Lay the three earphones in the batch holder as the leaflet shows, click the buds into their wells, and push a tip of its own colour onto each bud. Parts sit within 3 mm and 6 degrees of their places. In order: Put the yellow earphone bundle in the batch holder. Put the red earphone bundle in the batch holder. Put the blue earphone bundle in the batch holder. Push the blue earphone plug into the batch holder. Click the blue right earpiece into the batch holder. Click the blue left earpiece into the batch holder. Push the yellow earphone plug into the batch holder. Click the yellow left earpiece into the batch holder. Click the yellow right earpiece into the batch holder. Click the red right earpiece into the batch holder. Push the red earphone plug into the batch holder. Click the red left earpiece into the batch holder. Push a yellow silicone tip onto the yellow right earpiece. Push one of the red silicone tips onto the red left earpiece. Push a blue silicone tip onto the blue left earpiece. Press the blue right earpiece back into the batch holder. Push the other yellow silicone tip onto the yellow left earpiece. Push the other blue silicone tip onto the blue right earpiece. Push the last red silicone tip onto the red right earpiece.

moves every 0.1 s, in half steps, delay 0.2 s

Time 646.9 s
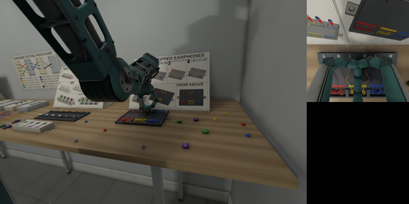C517 R486559409505598516567509426000t500492635i507504636m493504637e474508324

R508464465496500501500t500499500i499499499m501499499
R514470441492500502500t500496501i502501500m497502500
R517488423488500503500t500494501i504502500m495503500
R518498417485500506500
R518498417485500506500t500498500
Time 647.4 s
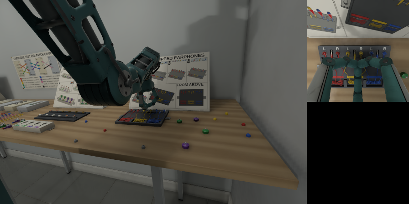C517 R487554402505599514567507426001t500491636i508504636m492504637e474510320

R517500421485500504500
R515500430486500503500
R513498445490500502500
R510498458494500501500t500501500m501500500
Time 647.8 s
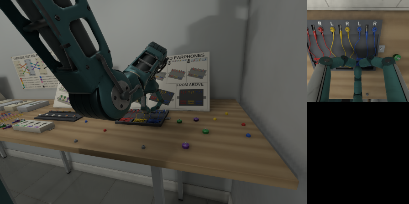C517 R491553383501600504567502425010t500486636i511506636m488507637e474514310

R505500478
hold
hold
hold
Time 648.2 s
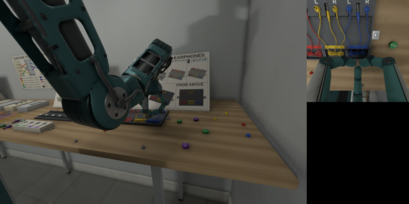C517 R492553375500600501567500425009t500487636i511506636m489507637e473515307

hold
hold
R502518516
R503538528
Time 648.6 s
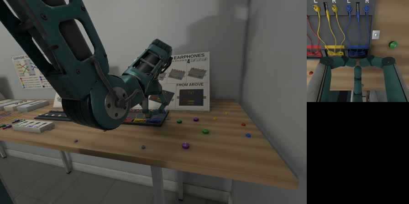C517 R492553376500600500567500425009t500487636i511506636m489507637e473515307

R502544524
R501536510
R500520502
hold
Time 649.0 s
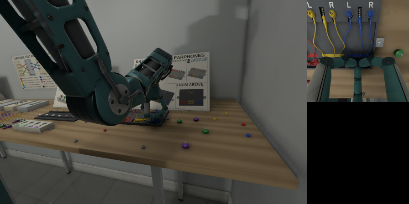C517 R493560380500600500567500425009t500487636i511506636m489506637e474514309

R501504496
R503504495
R507504494
R507504494m499501502
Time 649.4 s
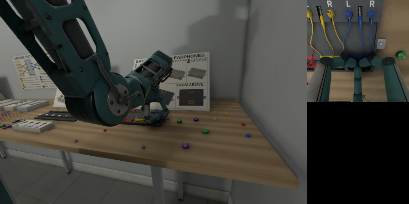C517 R493561380500600501567500425008t500487636i511506636m490506635e474514309

R505504495
Ri501500501m498501503
hold
Ri501501502m498501503
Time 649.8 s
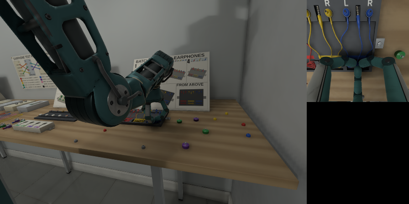C517 R494561379500600500567500425008t500487636i510506635m490506635e474514309

R502500500
R502496500
R502490500m498501502
R500484498m499500500
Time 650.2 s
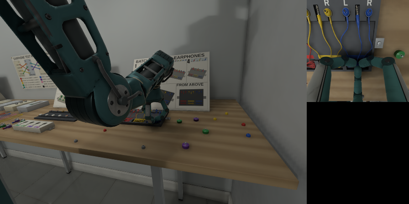C517 R494561379500600500567500425009t500487636i510506636m489507637e474514309

R500486498m501500499
Ri500500499m501499498
hold
hold
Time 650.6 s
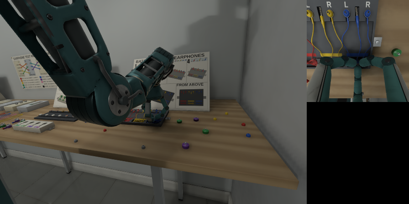C517 R494559379500600500567500425010t500487636i511507637m488507638e474514309

hold
R500482498
R496464493
R494468485
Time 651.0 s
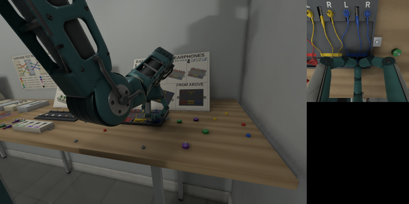C517 R494558379500600500567500425009t500487636i511506636m489507637e474514309

R491484480
R494494485
hold
hold
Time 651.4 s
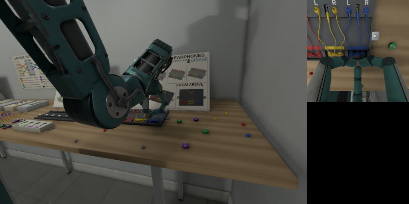C517 R493553376500600500567500425009t500487636i511506636m489507637e474515308

hold
hold
hold
R502520514500494500500
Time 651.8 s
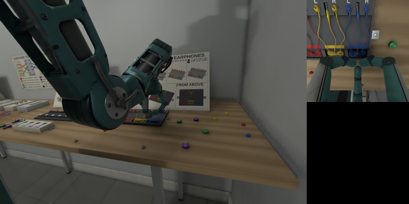C517 R492553376500600500567500425009t500487636i511506636m489507637e473515307

R505538526500488500500
R504544522
R502536510
R500520502
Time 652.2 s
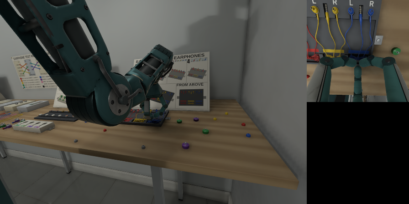C517 R493558379500600500570500429009t500487636i511506636m489507637e474514309

R500506498
R501504496500506500500
R503504495500514500500
R503504495500518500500m500500501
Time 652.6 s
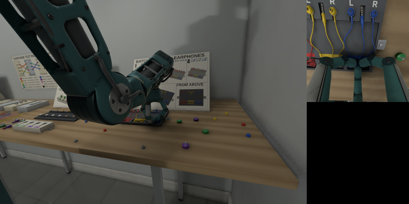C517 R493561379500600500569500428009t500487636i511506636m489506636e474514309

R502504493500516500500t500500501
R502504493500512500500
R503504495i500500501
R501504498498498499500m499500502
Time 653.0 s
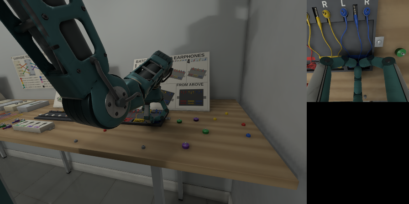C517 R493561379500600501562501422009t500487636i511506636m489506636e473515308

R501504498498492499500
R501502498
R501498498
R501490498
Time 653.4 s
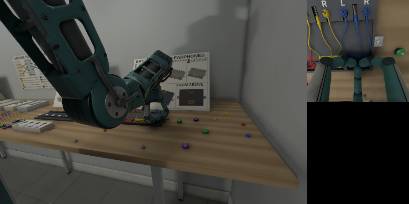C517 R493561379500600500564500423009t500487637i511506637m489506637e474515308

R501484498
Rm500500499
R500496500
hold
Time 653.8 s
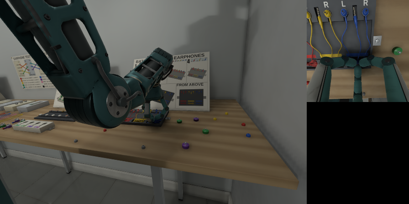C517 R494559379500600500564500423009t500487637i511506637m489506638e474515308

hold
hold
hold
R499480496500498500500
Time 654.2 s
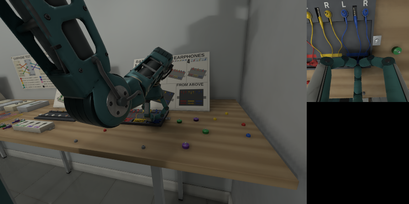C517 R494559379500600500564500423009t500487637i511506637m489506637e474515308

R499464494500496500500
R495468487500496500500
R493484481500496500500
R494496485500496500500
hold
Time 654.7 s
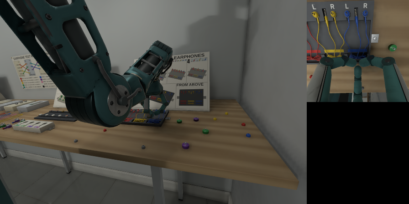C517 R493553377500600500565500424009t500487637i511506637m489506637e474515308

hold
hold
hold
hold
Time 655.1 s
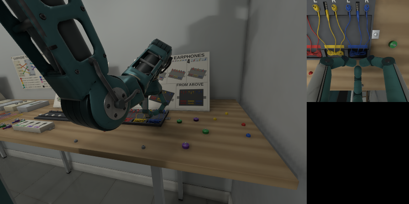C517 R492553375501600500567500425009t500487637i511506637m489506637e473515307

R513502528506500499500t500503500i497498500m503498500
R527504557512500497500t500505500i495497500m505497500
R535508573515500496500t500505500
R536510575517500494500t500505499i495497499m505497499
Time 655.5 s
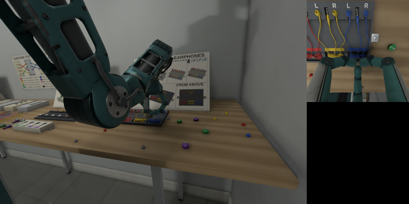C517 R494553379501600503567501425006t500489637i510506637m490506637e474515308

R534516570517500494500t500503498i496498497m503498497
R530522558515500494500t500503498i496498497m504498497
R517528535510500498500i496497497
R506530515t500503498
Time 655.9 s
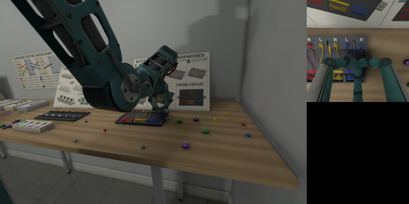C517 R501556394505599513567507426000t500492637i507504638m493504637e478511316

R495522505
R487508505
R483502504t500505496i493496494m507496495
R483502504t500510492i486492488m513492489
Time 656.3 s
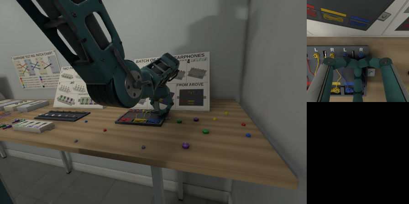C517 R502561398505599516567509426000t500492637i507504637m493504637e479510318

R490496502t500511492i486492487m514492488
R496488501t500512491i484491485m516491486
Rt500512491i483490485
R500496500t500512490i483490484m517490485
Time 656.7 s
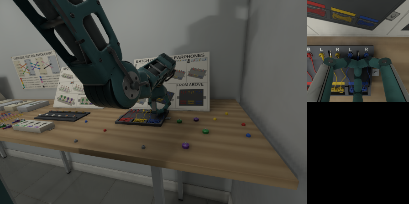C517 R500560399505598516567509426000t500493636i506504636m494503636e478510318

Rt500513490m517490484
Ri482490483m518490484
Rt500514489i481489482m518489483
hold
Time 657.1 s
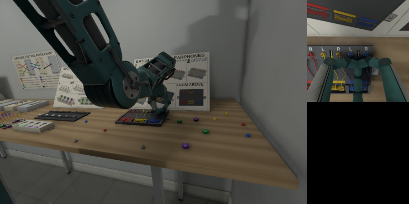C517 R500559399505598516567509426000t500494636i506503636m494503636e478510318

R500496500t500509492i486492487m514492488
R500482500492500502500t500505495i491495492m509495493
R502468501483500504500t500501498i497498497m503498497
R502468501477500508500t500500499i499499498m501499498
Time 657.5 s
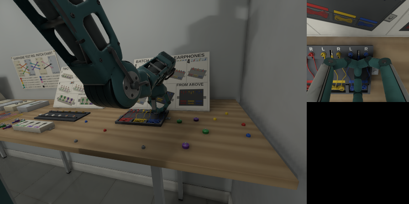C517 R500559399505599516567508426000t500494636i506503636m494503636e478510318

R502478500477500508500t500500499m501499499
R502488500485500506500
Rm502499499
hold
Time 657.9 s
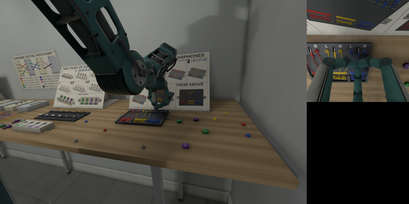C517 R500553399500600501567501425000t500492636i507504636m493504636e482506326

hold
hold
R504516515519500493500
R509530529534500487500
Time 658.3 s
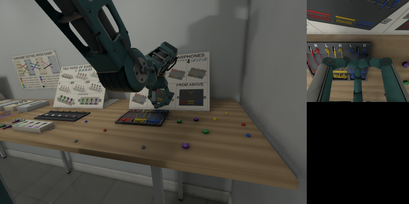C517 R500553398500600500567500425000t500492636i507504636m493504636e482504327

R507536521527500491500
R504530507t500502499
R502520501
hold
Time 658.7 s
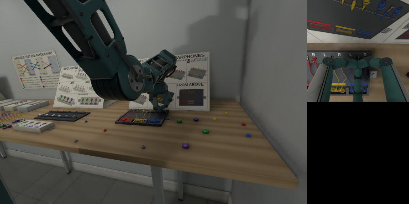C517 R502559403505599516567509426000t500492636i507504636m493504636e480508322

R500500500500500500500
R500494500
R500494500
hold
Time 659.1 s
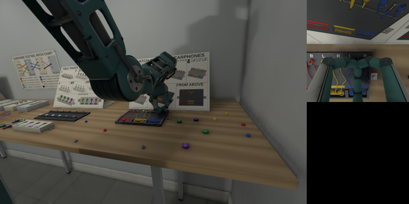C517 R502559403506598517567509426000t500492636i507504636m493504636e480508322

hold
Ri497498498
R502496500
R513474495500502500500t500498500i500500499m499501500
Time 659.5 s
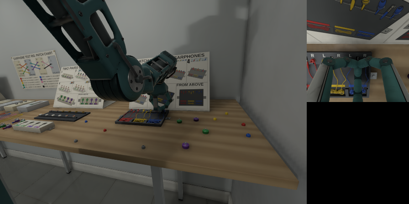C517 R502559403505598517567509426000t500492636i507504636m493504636e480508322

R527456485498506500500t500492501i506504500m493504501
R554464470497512503500t500488501i510506500m490506501
R582486456493520506500m491505501
R597498450492528508500
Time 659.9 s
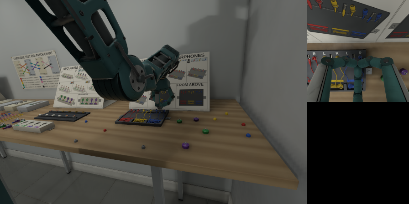C517 R505553401506599516565509424008t500487636i510506636m490506636e481508322

R599500450491532506500t500499500
R597500450491532506500
R595500451489534505500
R595500451489532505500t500501500m501500500
